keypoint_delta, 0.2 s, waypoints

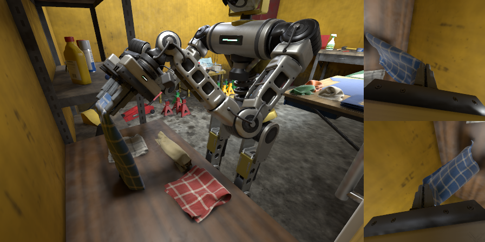R -240 169 486, -47 56 -69, 61 76 20, 3. L -173 164 385, -66 62 -43, -52 -78 -34, 3. Base. Camera 1269, -1 46 89, 100 2 0

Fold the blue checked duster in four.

R467490479502502501496495499 L469490480499496499493490495 B500500500
